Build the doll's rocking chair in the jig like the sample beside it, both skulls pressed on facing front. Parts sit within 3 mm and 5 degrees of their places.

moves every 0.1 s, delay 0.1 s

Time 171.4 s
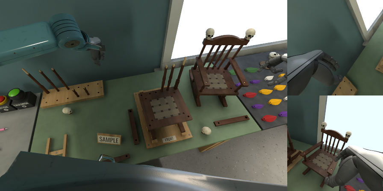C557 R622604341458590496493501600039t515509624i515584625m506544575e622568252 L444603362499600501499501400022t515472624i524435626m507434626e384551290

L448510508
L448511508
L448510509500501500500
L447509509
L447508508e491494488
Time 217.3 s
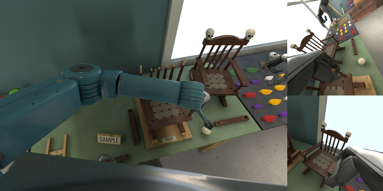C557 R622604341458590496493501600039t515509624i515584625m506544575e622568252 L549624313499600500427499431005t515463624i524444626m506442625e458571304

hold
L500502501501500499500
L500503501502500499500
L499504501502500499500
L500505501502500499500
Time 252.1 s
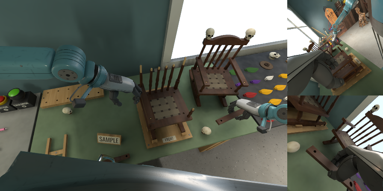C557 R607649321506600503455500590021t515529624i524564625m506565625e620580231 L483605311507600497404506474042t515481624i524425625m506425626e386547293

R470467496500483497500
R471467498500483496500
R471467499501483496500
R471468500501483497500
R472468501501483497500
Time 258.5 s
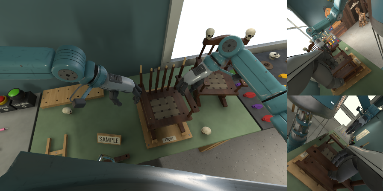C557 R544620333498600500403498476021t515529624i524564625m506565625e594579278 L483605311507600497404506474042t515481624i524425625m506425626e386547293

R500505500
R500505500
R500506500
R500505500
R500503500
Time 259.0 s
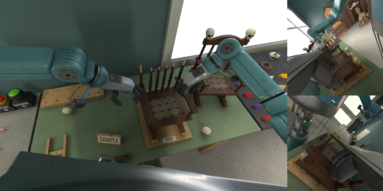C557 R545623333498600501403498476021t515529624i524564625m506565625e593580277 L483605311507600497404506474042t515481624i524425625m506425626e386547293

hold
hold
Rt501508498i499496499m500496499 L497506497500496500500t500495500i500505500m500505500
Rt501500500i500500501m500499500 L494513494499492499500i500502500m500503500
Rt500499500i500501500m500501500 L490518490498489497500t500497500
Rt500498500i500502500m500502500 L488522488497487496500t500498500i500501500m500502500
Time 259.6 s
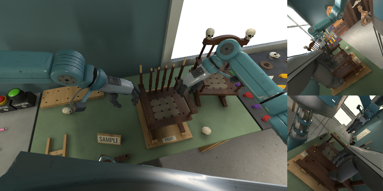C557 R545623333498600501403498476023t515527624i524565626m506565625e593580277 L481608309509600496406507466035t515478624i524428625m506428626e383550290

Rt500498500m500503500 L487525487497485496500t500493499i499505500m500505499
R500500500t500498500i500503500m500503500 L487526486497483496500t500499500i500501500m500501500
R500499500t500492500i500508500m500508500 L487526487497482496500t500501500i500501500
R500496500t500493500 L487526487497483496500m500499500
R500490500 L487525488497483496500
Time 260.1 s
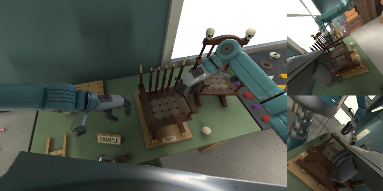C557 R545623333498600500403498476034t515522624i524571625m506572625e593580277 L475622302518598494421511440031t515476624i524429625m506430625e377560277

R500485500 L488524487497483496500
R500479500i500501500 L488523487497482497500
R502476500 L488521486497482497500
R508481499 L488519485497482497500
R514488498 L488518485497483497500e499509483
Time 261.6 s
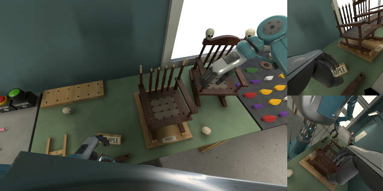C557 R564604331498600501403498476042t515518624i524575625m506575625e605572274 L457647275534594506508503400032t515477624i524430625m506430625e375578247

L496512483498486500500
L497513489498489500500
L499512495499493500500e507510497
L500510498500496500500e505507500
L500506500
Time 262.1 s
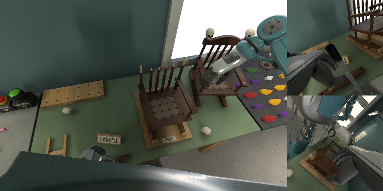C557 R564604331498600500403498476042t515518624i524575625m506575625e605572274 L455653269533594510528500404032t515477624i524430625m506430625e378583242

hold
hold
L500500500
L500501500
L500507499
L500514499499499500500
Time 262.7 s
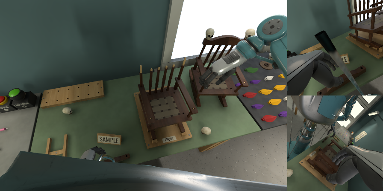C557 R564604331498600500403498476042t515518624i524575625m506575625e605572274 L455656269532594511530501405032t515477624i524430625m506430625e379584242

L501520499
L500522500
L500520500
L500516500
L500512500
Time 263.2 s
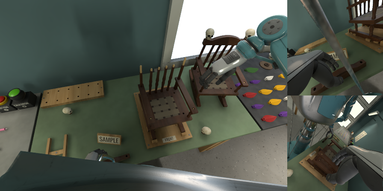C557 R564604331498600500403498476042t515518624i524575625m506575625e605572274 L456666268532594510530500405032t515477624i524430625m506430625e383588241

L500508500
L500504500
L500502500
hold
Lt500497500i500503500m500502500
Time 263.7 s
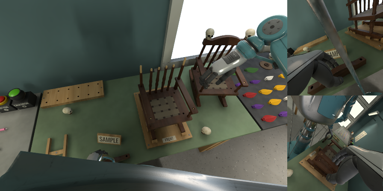C557 R564604331498600500403498476042t515518624i524575625m506575625e605572274 L456668268532594510530500405032t515477624i524430625m506430625e384589241

Lt500495500i500505500m500505500
Li500505500
Lt500496500i500505500m500505500
Lt500496500i500505500m500505500
Li500505500m500505500
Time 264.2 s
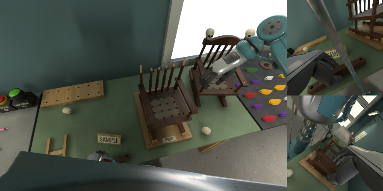C557 R564604331498600500403498476042t515518624i524575625m506575625e605572274 L456668268532594510530500405019t515471624i524436625m506436625e384589241

Lt500496500i500505500m500505500
Lt500496500i500505500m500502500
Lt500498499i500502499
Lt501492497i499504498m500504498
Lt501486496i498506498m499506497
Lt501484496i498507498m499507497
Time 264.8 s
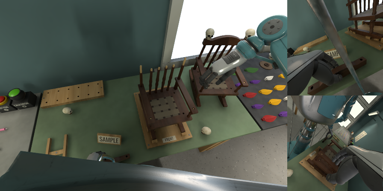C557 R564604331498600500403498476042t515518624i524575625m506575625e605572274 L455668268532594510530500405014t515469624i524440625m507439625e384589241

Lt501485496
Li499508497m500508497
hold
hold
L500492500
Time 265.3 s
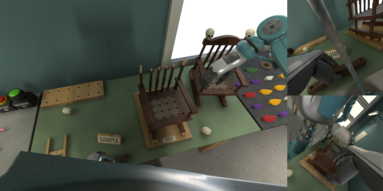C557 R564604331498600500403498476042t515518624i524575625m506575625e605572274 L456668268532594510530500405013t515468624i524440625m506440625e384589241

L500483501
L500479502500501499500e492492506
L501479506
L504475518499501498500
L505471530498502497500
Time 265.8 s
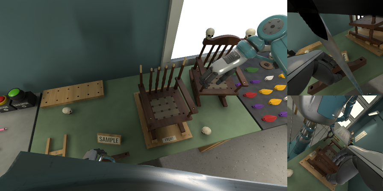C557 R564604331498600500403498476042t515518624i524575625m506575625e605571274 L456659270533594509530499404013t515468624i524440625m506440625e381586243

L506470541497503497500
L506471546497504496500
L505471548497504496500
L503470547497503496500e494479529
L502468546497503496500
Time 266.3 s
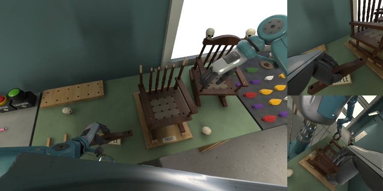C557 R564604331498600501403498476042t515518624i524575625m506575625e605571274 L459643293540592502524492403013t515468624i524440625m506440625e376578254

L502465544497503497500
L504463541497502498500
L508461538498501498500
L514459533499501499500
L519457528
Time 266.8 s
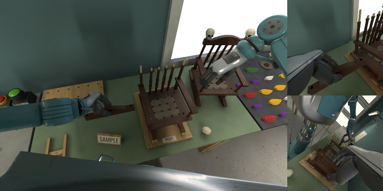C557 R564604331498600500403498476042t515518624i524575625m506575625e605571274 L462624315544590496519487403013t515468624i524440625m506440625e376569267

L525457523500500501500
L529457519501499502500e529503539
L533458516502499502500e536501542
L536460514502499502500
L539462512502499503500
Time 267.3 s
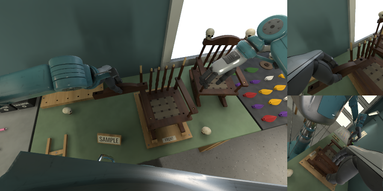C557 R564604331498600500403498476042t515518624i524575625m506575625e605571274 L478599327541591498520489403013t515468624i524440625m506440625e393570290

L541464512503499503500
L543467515503498503500
L544471519503498503500e553483531
L543475524503499502500
L542480528503499502500
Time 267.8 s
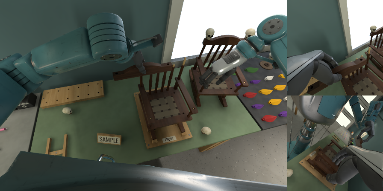C557 R564604331498600500403498476042t515518624i524575625m506575625e605571274 L499583335536593503523494403013t515468624i524440625m506440625e416566306

L539487530503499502500
L534495529503499502500
L523502521
L512507512502500500500
L504509506
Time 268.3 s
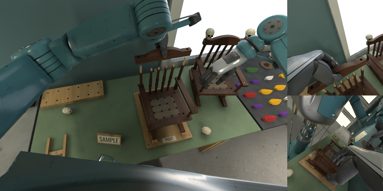C557 R564604331498600500403498476042t515518624i524575625m506575625e605571274 L516580348533594507525499403013t515468624i524440625m506440625e437559312

L501508503
hold
hold
hold
L500502499500499499500
L501505498
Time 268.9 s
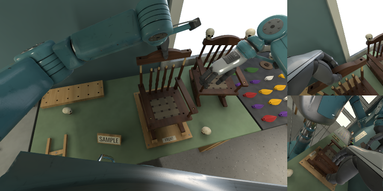C557 R564604331498600500403498476042t515518624i524575625m506575625e605571274 L516582349533594508525499403013t515468624i524440625m506440625e437560311

L501506499
L500505500
L499504500
L499504500
L500506500
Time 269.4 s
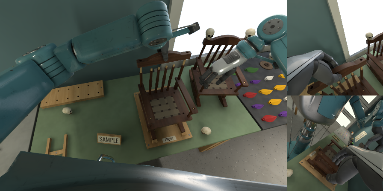C557 R564604331498600500403498476042t515518624i524575625m506575625e605571274 L516585349534594508525499403013t515468624i524440625m506440625e437562311

L500507500
L500505500
hold
hold
hold
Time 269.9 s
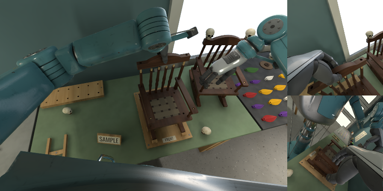C557 R564604331498600500403498476042t515518624i524575625m506575625e605571274 L516587349534594508525499403013t515468624i524440625m506440625e437563310

L500503500
L500505500501500500500
L500507500t502485495i499507498
L500506500
L500505500e500499500
L500504500e500498501
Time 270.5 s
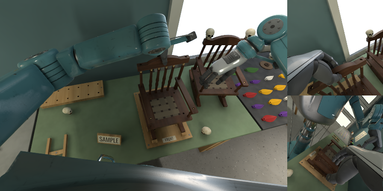C557 R564604331498600500403498476042t515518624i524575625m506575625e605571274 L516590349534594509525500403013t515468624i524440625m506440625e436564310

L500504500
L500504500
L500504500
L500504500
L500505500
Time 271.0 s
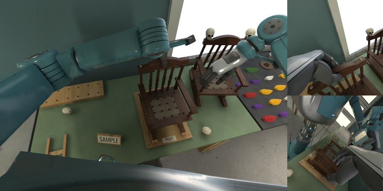C557 R564604331498600500403498476042t515518624i524575625m506575625e605571274 L516592349534594509525500403013t515468624i524440625m506440625e436565310

L500504500
L500503500
hold
hold
R501503498500504500500t500494500i500506500m500506500 Lt501493498i499504499m500504498
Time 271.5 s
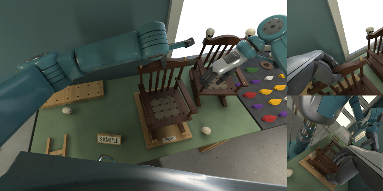C557 R564604331498600501403498476042t515518624i524575625m506575625e605571275 L516593349534594509525500403013t516468624i524440625m507440625e436566309

R502506495500508500500t500493500i500507500m500508500 Lt499500500i499500500m500501500
R504508493500512500500e512504483 Lt500501500i500499500m500499500
R504510492500514500500m500503500e514505480 Lt500501500i500498500m500498500
R504512491499516500500 L500500500t500501500i500497500m500497500
R505513491499518501500 Lt500502500i500497500m500497500
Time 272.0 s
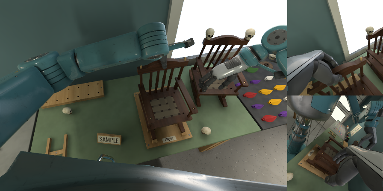C557 R566608328499600500400499498055t515512624i524582625m506582625e611574266 L516594349534594509525500403017t515470624i524438626m507438625e436566309

R505512490500518501500 L500497500t500508500i500491500m500491500
R505512490500518500500 L501496499t500508500
R505512491500518500500 L500490500t500505500
R504512491500518500500 L500483500
R504512491500518500500 L499475500
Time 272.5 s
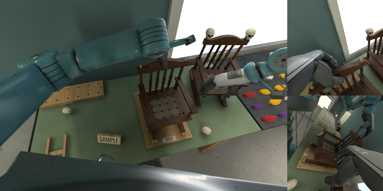C557 R569615323498600501405498532055t515512624i524582625m506582625e617577252 L516589349534594509525500403033t515477624i524429626m507429625e436564310

R505512491500518500500 L499471500500500501500
R505511491500518500500 L494476499
R504511491500518500500 L486485498e489491502
R504511491500518500500 L471495496e473498499
R504511492500518500500 L459501494e461503495
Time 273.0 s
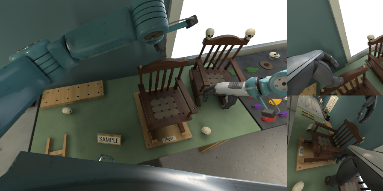C557 R571621318499600501421498561055t515512624i524582625m506582625e621576240 L510579348533594509526500403034t515477624i524429626m507429625e431559311

R504511491499518500500 L451502493e453505490
R504510491500518500500 L447499492e449503486
R504510491500518500500 L445500491e446502481
R504511491500518500500 L445501491e447500477
R504510492500519500500 L445501492e447496472
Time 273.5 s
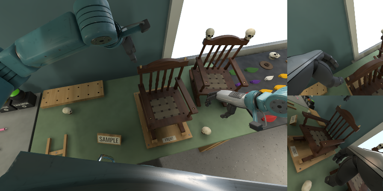C557 R573627313499600501446498584055t515512624i524582625m506582625e623576230 L482580343533594509525501403034t515477624i524429626m507429625e405561303

R504511492499519500500 L446501492e449493468
R504511492499518500500 L452501493e455491468
R504511491500518500500 L460501494
R504511492500518500500 L470501496
R504511492500518500500 L478500497
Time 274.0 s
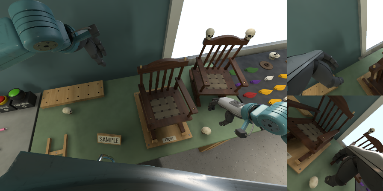C557 R575632309499600501474499596055t515512624i524582625m506582625e620580224 L460580340533594509525500403034t515477624i524429626m507429625e385558289

R504511492500518500500 L488500498
R504511492500518499500
R504511493499518499500
R504511493499518500500
R504511492500518500500
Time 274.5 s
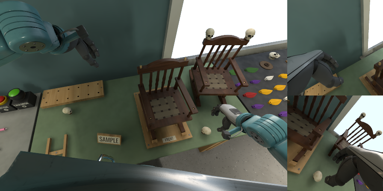C557 R578638305499600501510500599055t515512624i524582625m506582625e610590216 L456580339533594509525500403034t515477624i524429626m507429625e380556284

R504511491500518499500
R504511491500519499500
R504511491500518500500e481513492
R504510490499518500500e482511493
R505511490499518500500e480511493
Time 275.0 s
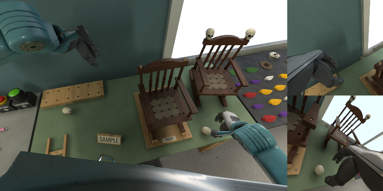C557 R580644300499600500543500590055t515512624i524582625m506582625e600598210 L456580339533594509525500403034t515477624i524429626m507429625e380556284

R504512492500518500500e478512494
R503513493500518499500e478512497
R501513496500516499500e479512500
R500514499500513500500
R499512502500509500500
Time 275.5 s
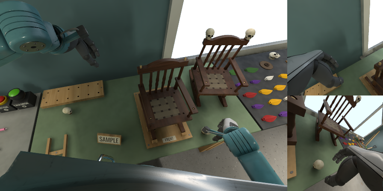C557 R581650297500600501567500575055t515512624i524582625m506582625e591603209 L456580339533594509525500403034t515477624i524429626m507429625e380556284

R499509503499506500500
R499505503
hold
hold
hold
R499507503501499500500
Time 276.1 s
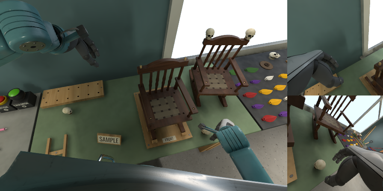C557 R581653298500600500572500569055t515512624i524582625m506582625e586606211 L456580339533594509525500403034t515477624i524429626m507429625e380556284

R497514507501498500500
R495519510500497499500
R495521512
R495519511
R496515509
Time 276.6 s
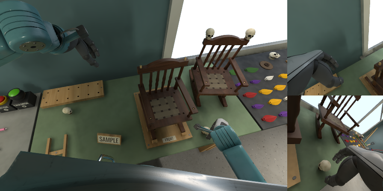C557 R579662303501600500570500572055t515512624i524582625m506582625e583608215 L456580339533594509525500403034t515477624i524429626m507429625e380556284

R497511507
R498508505
hold
hold
hold
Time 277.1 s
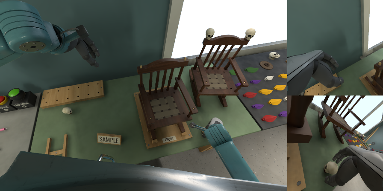C557 R578666305501600500570500572055t515512624i524582625m506582625e581608217 L456580339533594509525500403034t515477624i524429626m507429625e380556284

Rt500506500i500495500m500495500
hold
Ri500495500m500495500
Rt500504500i500495500m500495500
Rt500504500i500495500m500495500
Ri500495500m500495500
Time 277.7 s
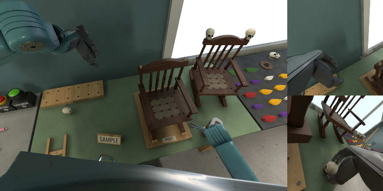C557 R578666305501600500570499572042t515518624i524575625m506576625e581608217 L456580339533594509525500403034t515477624i524429626m507429625e380556284

Rt500504500i500495500m500495500
Rt500504500i500495500m500495500
Rt500504500i500495500m500495500
Rt500499500i500501500m500495500
Rt500503500i500499500m500499500
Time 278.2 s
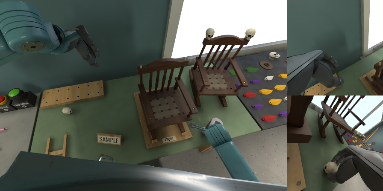C557 R578666305501600500570499572033t515522625i524569626m506569625e581608217 L456580339533594509525500403034t515477624i524429626m507429625e380556284

Rt500507499i500497499m500499499
hold
Rm500498499
Rm500497499
hold
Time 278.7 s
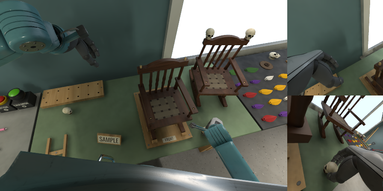C557 R578666305501600500570500572032t515522625i524569625m506569625e581608217 L456580339533594509525500403034t515477624i524429626m507429625e380556284

Rt501505499
R500497498
R502490494
R504484492500498500500
R503481493500495500500t501506499i499497500
R500478496500491500500e519491494
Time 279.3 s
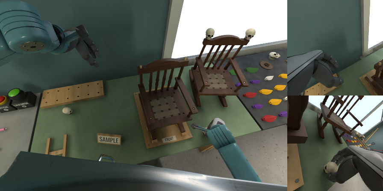C557 R579661303501600500568499573032t515522624i524569625m506569625e584607214 L456580339533594509525500403034t515477624i524429626m507429625e380556284

R496472501500486500500
R493469506500483500500t501507499i499496499
R490468511500482500500
R489468513500482500500
R489468514500482500500i500496499
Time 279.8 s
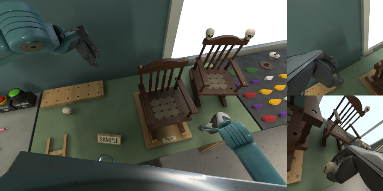C557 R576646305501600501546499589031t515522624i524569625m506569625e595602217 L456580339533594509525500403034t515477624i524429626m507429625e380556284

R489468514500482500500
R489468514500482500500
R489469513499482500500
R489469513499482500500
R489470512500482500500
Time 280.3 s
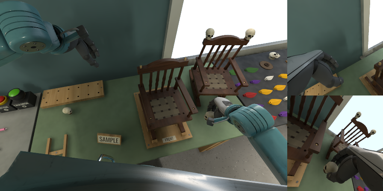C557 R570629312501600500514500599031t515522624i524569625m506569625e604597228 L456580339533594509525500403034t515477624i524429626m507429625e380556284

R489470511500481500500
R487471511500481500500
R486472511500482500500
R483475511500482501500
R480476511500482501500
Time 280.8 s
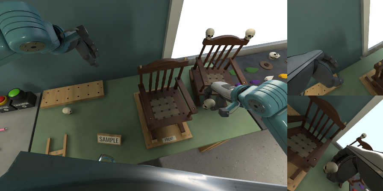C557 R563614318502600501480500598031t515523624i524569625m506569625e608592241 L456580339533594509525500403034t515477624i524429626m507429625e380556284

R478478510499482500500
R476479510499482500500
R474480510500482501500
R472481509500482501500
R472481509500482500500
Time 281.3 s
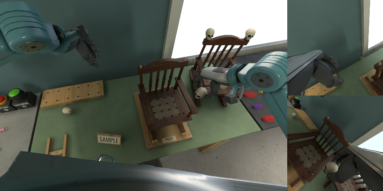C557 R550602324501600500448500586031t515523624i524569625m506569625e604588258 L456580339533594509526500403034t515477624i524429626m507429625e380556284

R471482508500482500500
R471483508500482501500
R471483508500482501500
R472482507500482501500
R472482507500482500500
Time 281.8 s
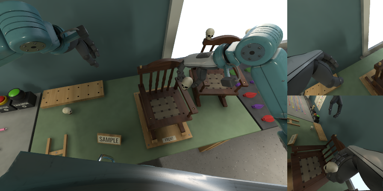C557 R536594328500600500425500566031t515523624i524569625m506569625e597584270 L456580339533594509526500403034t515477624i524429626m507429625e380556284

R472483507500482500500
R471484508500482501500
R471484509499482501500
R472484509500482500500
R471485510500482500500m500497499
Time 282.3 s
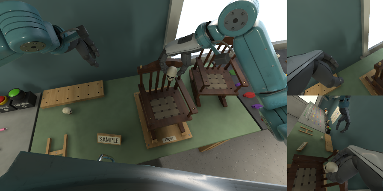C557 R519584332500600500406500534031t515523624i524569625m506569625e583575287 L456580339533594509526500403034t515477624i524429626m507429625e380556284

R470487512500482501500e476476522
R469488514500482501500e479469522
R470489515501482501500e478467520
R471492515501482500500e471471517
R472497515500482500500e465475513
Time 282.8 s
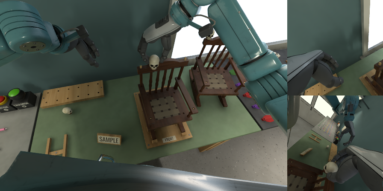C557 R503577339499600500400499500031t515522624i524569625m506569625e569560297 L456580339533594509526500403034t515477624i524429626m507429625e380556284

R477502512500484500500
R485505509500488501500
R492507505501492501500e489492502
R497507502501495500500e496494502
R499505501e499496502
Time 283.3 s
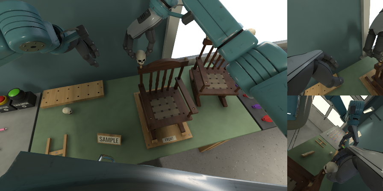C557 R494579343499600499402499478031t515522624i524569625m506569625e559553300 L456580339533594509525500403034t515477624i524429626m507429625e380556284

hold
R500501500
hold
R501500500
R501501501499501500500
